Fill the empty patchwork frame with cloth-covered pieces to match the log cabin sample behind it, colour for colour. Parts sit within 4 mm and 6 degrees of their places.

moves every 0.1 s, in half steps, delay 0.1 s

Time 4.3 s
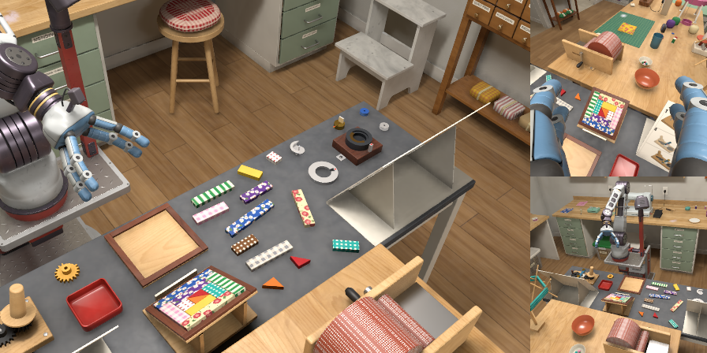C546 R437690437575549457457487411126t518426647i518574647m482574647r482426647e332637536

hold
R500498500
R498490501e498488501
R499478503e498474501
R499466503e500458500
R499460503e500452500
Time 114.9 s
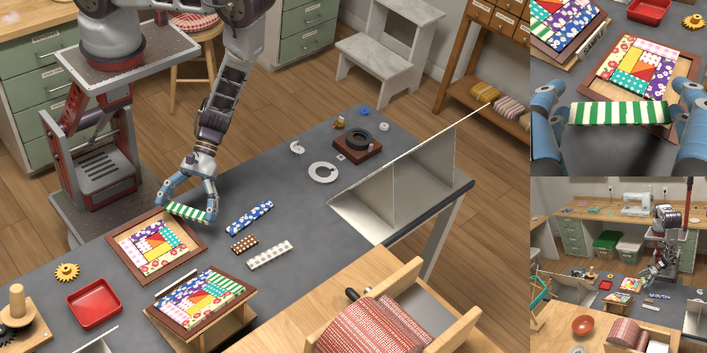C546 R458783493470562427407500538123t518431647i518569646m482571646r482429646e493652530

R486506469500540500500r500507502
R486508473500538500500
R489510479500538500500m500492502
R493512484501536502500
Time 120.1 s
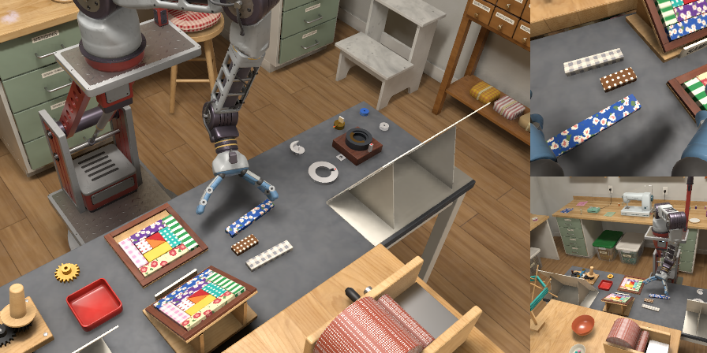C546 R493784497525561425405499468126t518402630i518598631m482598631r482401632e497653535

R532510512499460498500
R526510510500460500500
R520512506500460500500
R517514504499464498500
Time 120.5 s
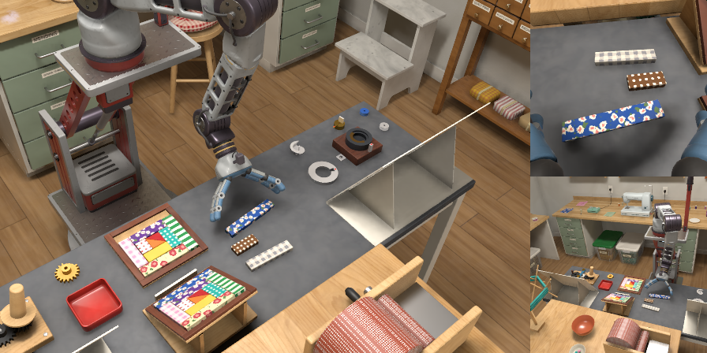C546 R501786500545561435418499443126t518402630i518598631m482598631r482401632e494657529

R510514502501472497500
R503510503502480499500
R500506500
hold
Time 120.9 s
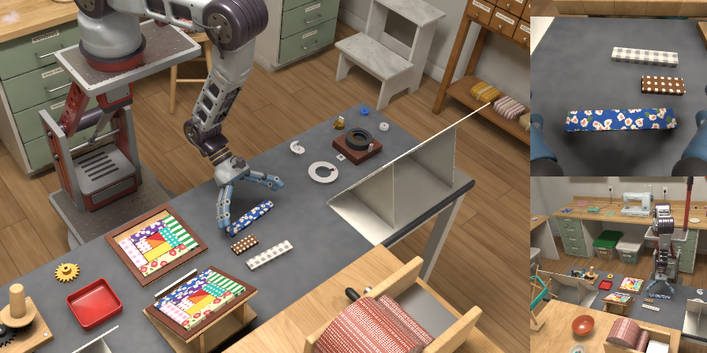C546 R503789501557561444430500429126t518402630i518598631m482598631r482401632e489660520

hold
hold
R499516498t500504503i500496502m500496502r500502500
R499530498497500499500t500504504r500503502
R499532498r500504502
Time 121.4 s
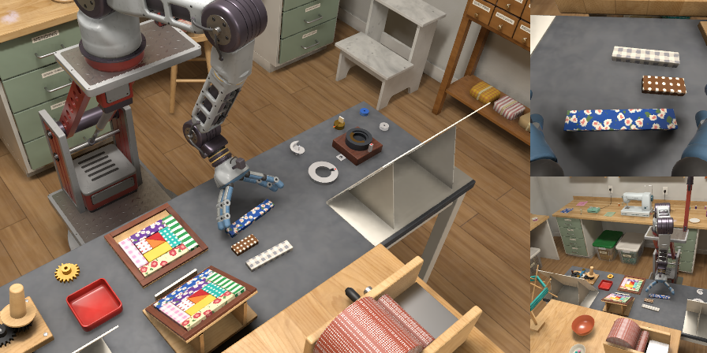C546 R503790501557561445430500428126t518403630i518597632m482597632r482402632e489661519

R498526501t500502501i500496502m500496502r500503502
R499514498t500501500i500499500m500499500
R500506500r500501500
Ri500502499m500502499
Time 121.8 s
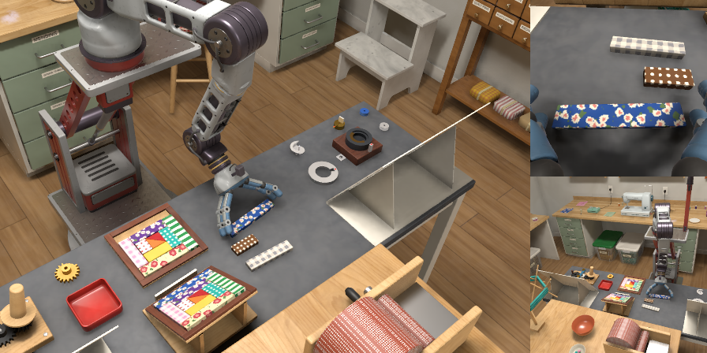C546 R503795501557560444430500428126t518407633i518592635m482592635r482406634e489668518

hold
Ri500498502m500498502r500501501
Rt500503503i500494504m500494504r500505503
R500502500t500507506i500495504m500495504r500505504
R500500500t500503503i500495504m500495503
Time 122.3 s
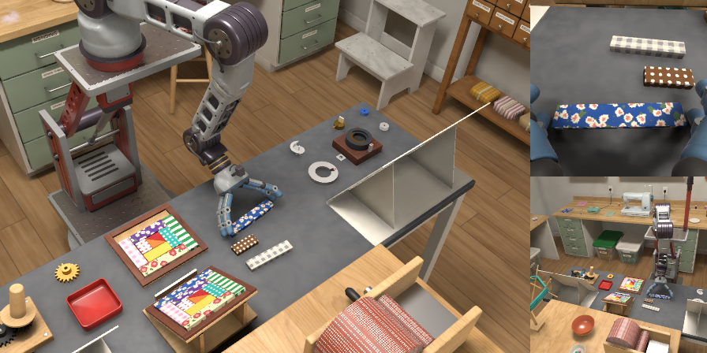C546 R503796501557560444430500428126t518409635i518589637m482589637r482409636e489668518

Rt500504503i500496503m500495503r500505504
Rt500501500i500497501m500498501r500503501
R500502500t500504502i500493503m500493504r500508504
Rt500506503i500490504m500489505r500512505
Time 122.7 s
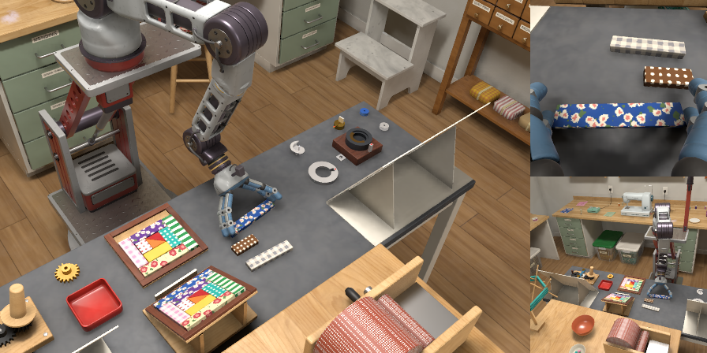C546 R503796501557560444430500428126t518414638i518585640m482587639r482412638e489668518

R499496498i500491504
R495480498r500511505
R481464497t500498499i500507497m500499501r500502502
R451458493500502500500t500497499m500498502r500503502
